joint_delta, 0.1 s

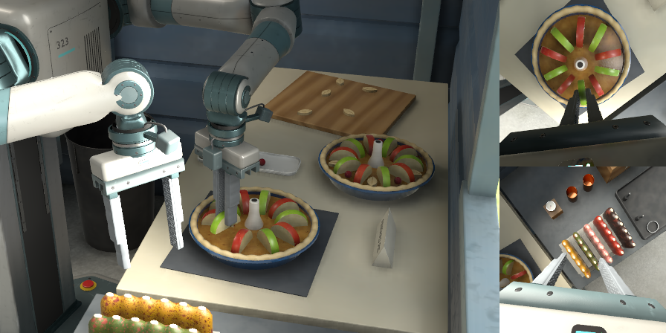R joints 117 65 -103 105 -86 95 -112, 577 -455 219, 15 -9 -99, -50 -87 0, 80. L joints 97 -2 -95 85 -83 85 -24, 550 -146 88, 0 0 -100, 93 -36 0, 15. Torso joints 633. Base. Camera 1140 -1304 958, -37 78 -51, 90 43 1

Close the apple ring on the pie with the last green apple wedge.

L484500488507484487507498 B500500500
